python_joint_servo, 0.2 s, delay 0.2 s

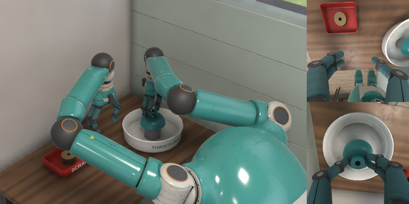R joints 161 -23 132 95 71 87 40, 522 -116 125, -1 -1 -100, -30 95 0, 44, tips 0 -31 146, 12 30 147, -12 30 147. L joints 130 62 -72 95 -70 102 -25, 506 131 195, 0 0 -100, 0 -100 0, 66, tips 0 42 146, 12 -41 147, -12 -41 147. Torso joints 366. Camera -625 1011 1228, 60 -58 -55, -69 -72 2
right.servo_j([2.816, -0.402, 2.309, 1.655, 1.232, 1.519, 0.701])
right.gripper.move(0.044)
right.move_thumb(0.000, -0.031, 0.146)
right.move_index(0.012, 0.030, 0.147)
right.move_middle(-0.012, 0.030, 0.147)
left.servo_j([2.269, 1.078, -1.263, 1.655, -1.226, 1.778, -0.438])
left.gripper.move(0.066)
left.move_thumb(0.000, 0.042, 0.146)
left.move_index(0.012, -0.041, 0.147)
left.move_middle(-0.012, -0.041, 0.147)
torso.move(0.366)

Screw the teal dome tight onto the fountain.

right.servo_j([2.830, -0.395, 2.329, 1.657, 1.220, 1.505, -0.125])
right.gripper.move(0.045)
right.move_thumb(0.000, -0.032, 0.146)
right.move_middle(-0.012, 0.031, 0.147)
left.servo_j([2.270, 1.079, -1.262, 1.656, -1.225, 1.779, -0.437])
left.move_index(0.012, -0.040, 0.147)
torso.move(0.365)
